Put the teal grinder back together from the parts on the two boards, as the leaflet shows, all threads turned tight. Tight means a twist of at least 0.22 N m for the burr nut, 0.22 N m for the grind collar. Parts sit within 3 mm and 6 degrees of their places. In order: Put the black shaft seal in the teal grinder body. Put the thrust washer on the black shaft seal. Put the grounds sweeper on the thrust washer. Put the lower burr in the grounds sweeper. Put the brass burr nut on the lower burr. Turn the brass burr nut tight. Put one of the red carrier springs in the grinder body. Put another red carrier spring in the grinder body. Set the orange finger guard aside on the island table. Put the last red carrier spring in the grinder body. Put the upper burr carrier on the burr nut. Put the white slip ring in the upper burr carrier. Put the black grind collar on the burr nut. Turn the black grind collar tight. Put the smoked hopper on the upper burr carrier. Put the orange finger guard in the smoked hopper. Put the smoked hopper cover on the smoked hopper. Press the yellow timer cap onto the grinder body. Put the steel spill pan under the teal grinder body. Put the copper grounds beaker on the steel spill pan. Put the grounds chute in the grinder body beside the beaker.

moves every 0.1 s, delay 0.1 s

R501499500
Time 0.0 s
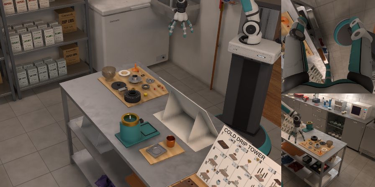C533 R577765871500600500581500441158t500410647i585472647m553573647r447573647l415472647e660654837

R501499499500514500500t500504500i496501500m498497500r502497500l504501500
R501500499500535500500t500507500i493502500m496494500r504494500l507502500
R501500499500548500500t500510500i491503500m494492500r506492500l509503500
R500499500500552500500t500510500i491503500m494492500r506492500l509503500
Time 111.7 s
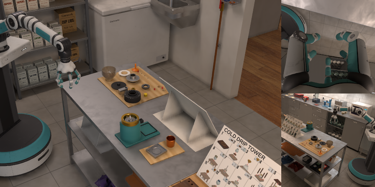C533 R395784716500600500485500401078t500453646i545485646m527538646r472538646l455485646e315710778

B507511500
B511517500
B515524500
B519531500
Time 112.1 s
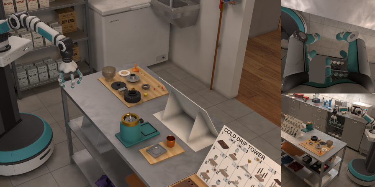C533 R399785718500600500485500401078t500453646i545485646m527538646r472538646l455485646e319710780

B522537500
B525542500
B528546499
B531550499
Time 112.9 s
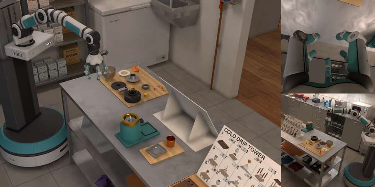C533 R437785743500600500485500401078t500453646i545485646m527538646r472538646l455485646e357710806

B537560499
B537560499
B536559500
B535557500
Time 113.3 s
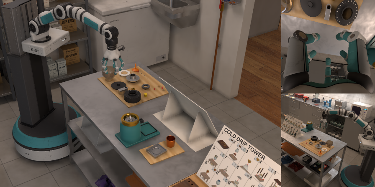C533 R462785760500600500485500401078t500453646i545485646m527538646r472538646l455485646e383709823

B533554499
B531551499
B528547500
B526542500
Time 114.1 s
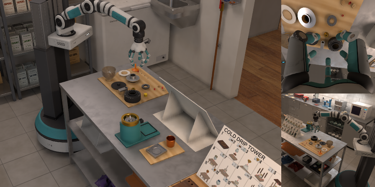C533 R502785786500600500485500401078t500453646i545485646m527538646r472538646l455485646e422709849

B507512500
hold
hold
hold
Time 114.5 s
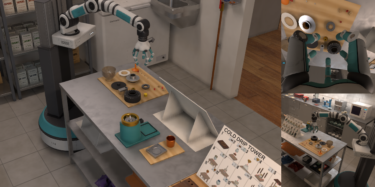C533 R508785790500600500485500401078t500453646i545485646m527538646r472538646l455485646e428709853

hold
hold
hold
hold
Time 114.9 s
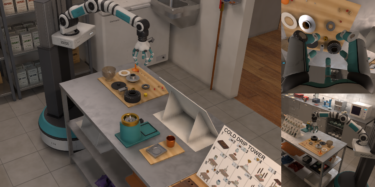C533 R507785790500600500485500401078t500453646i545485646m527538646r472538646l455485646e428709853

hold
R500505501
R502514501
R505528502
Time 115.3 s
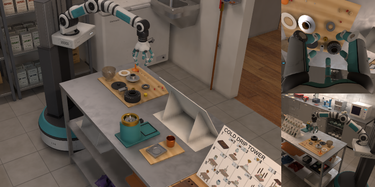C533 R508786790500600500485500401078t500453646i545485646m527538646r472538646l455485646e428710853

R508540502
R509550502
R510553502
R508547502
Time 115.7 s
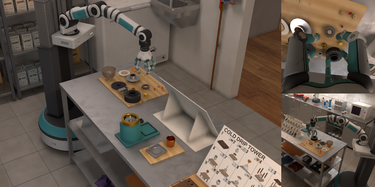C533 R511805791499600500485500401078t500453646i545485646m527538646r472538646l455485646e432717851

R505537502
R501523501
R500514501
hold
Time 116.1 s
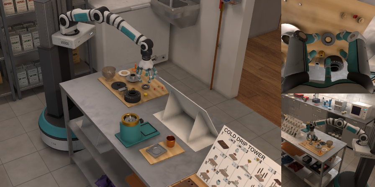C533 R514820791500600500485500401078t500453646i545485646m527538646r472538646l455485646e435727849

R499501500
hold
hold
R499505501t500501500i499500500m500499500r501499500l501501500
R499512501t500504500i496501500m498496500r503496500l504501500
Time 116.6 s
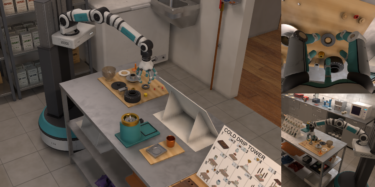C533 R514821791500600500485500401078t500453646i545485646m527538646r472538646l455485646e436728849

R499517501i495502499m497496499r503496499l505502499
R499518500499500499500t500500501i500501500m500500501r500500501l501500500
R499516500t500501500i499501500m499499500r501499500l501500500
R498513501t500505499i494502499m496495499r504495499l506502499
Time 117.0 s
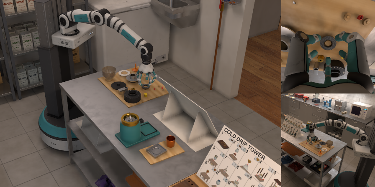C533 R514828791500600500485500401072t500456646i541487646m525535646r474535646l459487646e436731849

R499509500500500500500t500502500i500500501m499499500r501499500l500500501
R499505500t500503500i497501500m498497500r502497500l503501500
R499502500t500498501i502499501m502502501r499502501l498499501
hold
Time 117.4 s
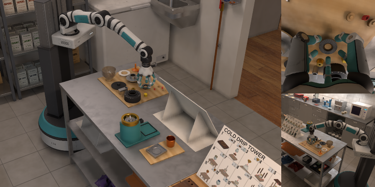C533 R514833791500600500485500401067t500458646i540487646m524533646r476533646l461487646e437733848

Rt500501500i499500500m500499500r501499500l501501500
Rt500506500i495501500m497495500r503495500l505502500
Rt500509500i492503500m494492500r505493500l509503500
Rt500511500i490503500m493491500r506491500l510503500
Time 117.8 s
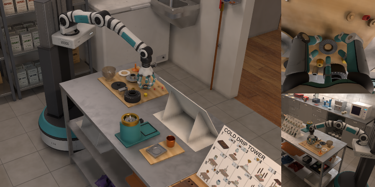C533 R514833791500600500485500401062t500461647i538488646m523532647r477531647l463488647e437733848

Rt500511500i489504500m493491500r507491500l511504500
Rt500502499i497501499m498498499r502498499l503501499
Rt500507497i491503496m494492496r506492496l510503496
Rt500507497i490503496m494491496r506492496l510503496
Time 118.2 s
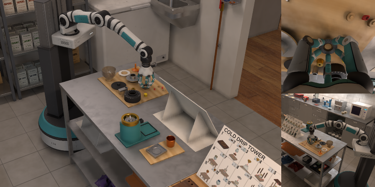C533 R514833791500600500485500401044t500471646i529491646m518525647r483524646l471491647e437733848

Rt500508498i489504496m493490496r507491496l512504496
Ri488504495m492489495r507490495l513504495
Rt500509496i487504494m491488494r508489494l514505494
Ri485505494r509488494l515505494
Rt500510496i484505493m490486493r509487493l516505493
Rt500511495i483506492m489485492r510486492l518506492
R499497501t500512495i482506492r511485492
R499493501i481506491m488484491r511484491l519506491
R499488500
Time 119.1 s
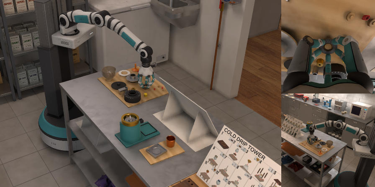C533 R514833791500600500485500401042t500472646i529491646m518524647r483524646l472491647e437733848

R499485501
R501479506
R504473513
R508466524500499500500
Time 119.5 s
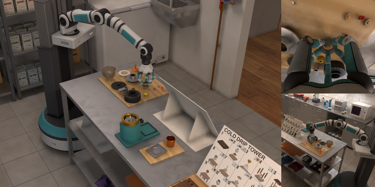C533 R514827792500600500485500401042t500472646i529490646m518524647r483524646l472491647e436729849

R512461534
R514458542500499500500
R516458546500498500500
R517459548501498500500
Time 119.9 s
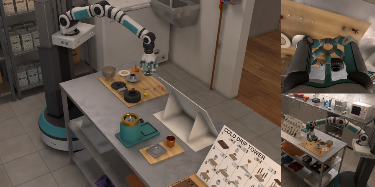C533 R519811806500600499486499401042t500472646i529490646m518524647r483524646l472491647e436717858

R517461548501498500500
R515464545
R513468540500499500500
R511473532
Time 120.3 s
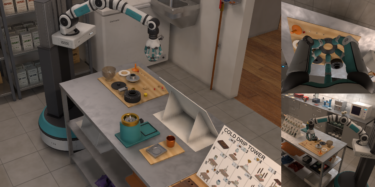C533 R527794827501600499489499401042t500472646i529490646m518524647r483524646l472491647e436707868

R508478525
R505485516
R502490509
R500495503501499500500
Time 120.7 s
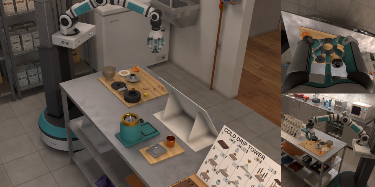C533 R531785838500600499489499401042t500472646i529490646m518524647r483524646l472491647e436705874

hold
hold
hold
hold
B498497500
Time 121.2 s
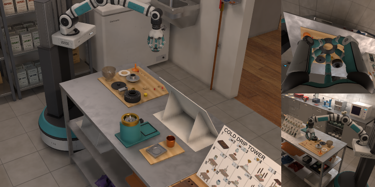C533 R531784839500600500490500400042t500472646i529490646m518524647r483524646l472491647e436705874

B495491500
B490485500
B486479500
B483473500
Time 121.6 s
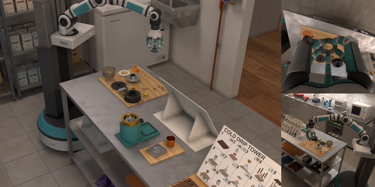C533 R528784837500600500490500400042t500472646i529490646m518524647r483524646l472491647e433705872

B480467500
B477462499
B474458499
B471454500
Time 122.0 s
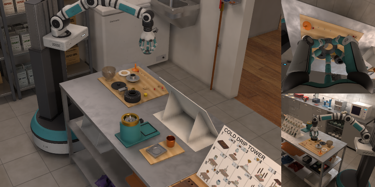C533 R514784828500600500490500401042t500472646i529490646m518524647r483524646l472491647e419705863

B468450500
B467447500
B466444499
B464443499
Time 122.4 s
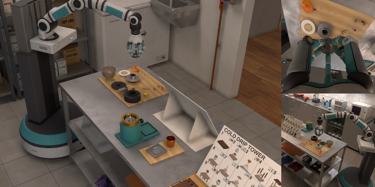C533 R493784814500600500490500401042t500472646i529490646m518524647r483524646l472491647e398705849

B463442500
B463441500
B464441500
B464443499
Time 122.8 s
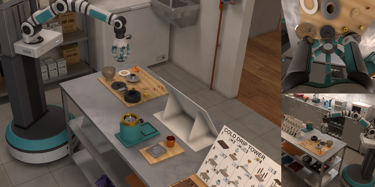C533 R467784798500600500490500401042t500472646i529490646m518524647r483524646l472491647e372705833

B465444499
B467446500
B469449500
B471453500
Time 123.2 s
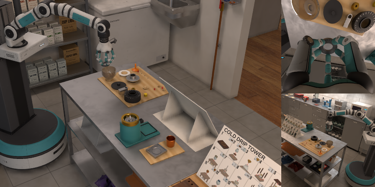C533 R443784781500600500490500401042t500472646i529490646m518524647r483524646l472491647e348705817

B473457500
B476462499
B479467499
B482472500
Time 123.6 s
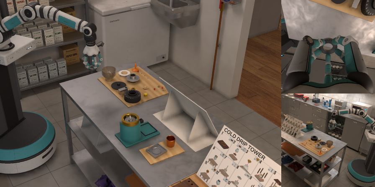C533 R424784769500600500490500401042t500472646i529490646m518524647r483524646l472491647e329705805

B486478500
B490484500
B494490500
hold
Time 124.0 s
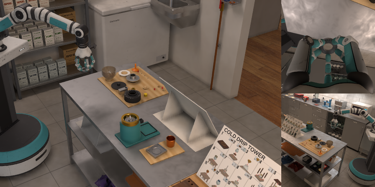C533 R413784762501600500490500401042t500472646i529490646m518524647r483524646l472491647e319705798

B502498500
B507496500
B513492500
B519489500
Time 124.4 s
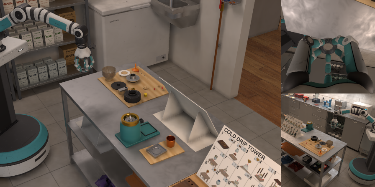C533 R413784761500600500490500401042t500472646i529490646m518524647r483524646l472491647e319705796

B524486501
B528483501
B532481501
B536479501
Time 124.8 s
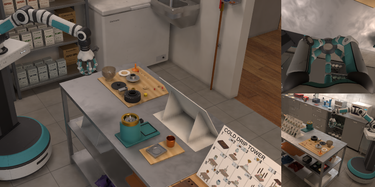C533 R420784751500600500490500401042t500472646i529490646m518524647r483524646l472491647e325705787

B540477501
B543475501
B546473500
B549471500
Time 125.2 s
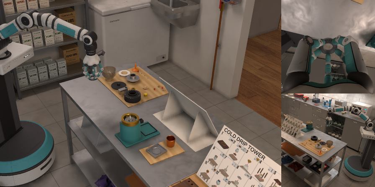C533 R431784736500600500490500401042t500472646i529490646m518524647r483524646l472491647e337705771

B550470501
B551470501
B552470501
B552470501
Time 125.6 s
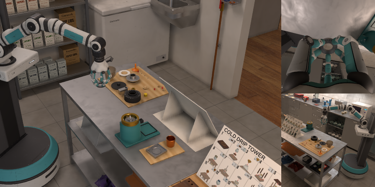C533 R446784715500600500490500400042t500472646i529490646m518524647r483524646l472491647e351705750

B551470501
B550471501
R498498500 B549472501
B547473501
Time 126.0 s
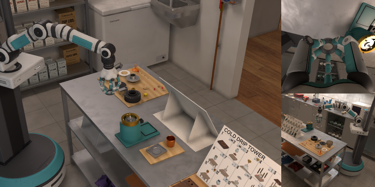C533 R461784694500600500490500400042t500472646i529490646m518524647r483524646l472491647e366705729

B544474501
B541476501
B537478501
B533480501
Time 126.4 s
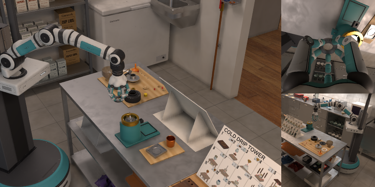C533 R474784676500600500491500400042t500472646i529490646m518524647r483524646l472491647e379705711

B528483500
B524486500
B519489501
B514492501
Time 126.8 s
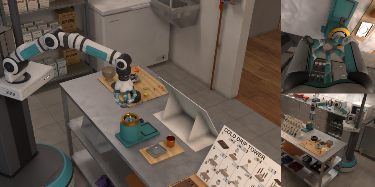C533 R483784664500600500491500400042t500472646i529490646m518524647r483524646l472491647e387704698

B509495500
hold
hold
hold
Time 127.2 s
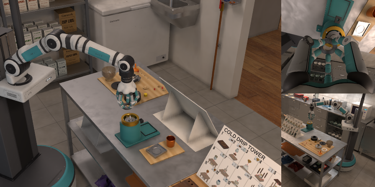C533 R486784660500600500491500400042t500472646i529490646m518524647r483524646l472491647e390704694

hold
hold
hold
hold
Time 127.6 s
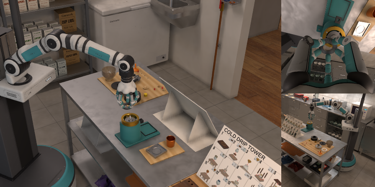C533 R486784660500600500491500400042t500472646i529490646m518524647r483524646l472491647e390705694

hold
R502504496
R505510492
R508518489500501500500
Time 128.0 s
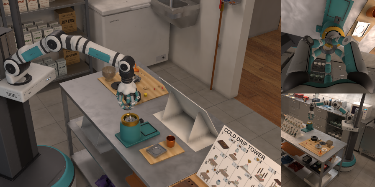C533 R487786659500600500491500400042t500472646i529490646m518524647r483524646l472491647e391706694

R509521488
R505519492
R501512497500500500500
R498504500
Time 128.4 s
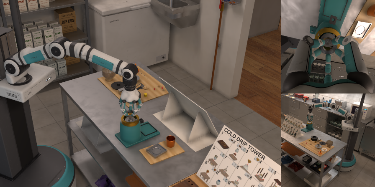C533 R490794656500600500490500400042t500472646i529490646m518524647r483524646l472491647e395714691

hold
hold
hold
R499504499
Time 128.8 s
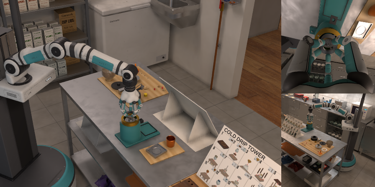C533 R490795656500600500490500400042t500472646i529490646m518524647r483524646l472491647e395715691

R499508499
R499510499
R498509499
R498508500
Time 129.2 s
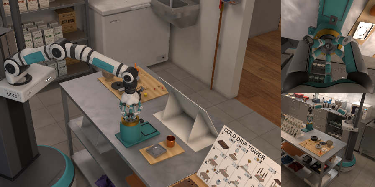C533 R490799655500600500490500400042t500472646i529490646m518524647r483524646l472491647e396716691

R498505500
R499503500
R499502499
hold
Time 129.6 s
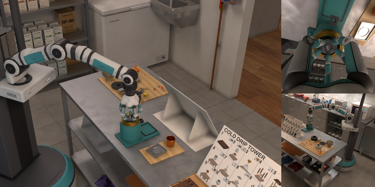C533 R490802656500600500490500400042t500472646i529490646m518524647r483524646l472491647e396717691

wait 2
R498499500t500511495i483506492m489486492r510486492l517506492
Rt500504498i491503496m495493496r505493496l509503496
Rt500496500i501500499m501501499r499501499l499500499
Rt500493500i504499500m503504500r497504500l495499500
